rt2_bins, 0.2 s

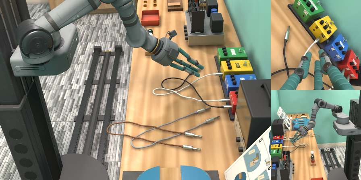R 646 50 76, 78 11 -61, 61 8 79, 24. Base. Camera 497 -1173 884, -7 80 -59, 100 4 -6

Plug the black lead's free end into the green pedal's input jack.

0 117 163 127 128 128 135 207 128 128 128
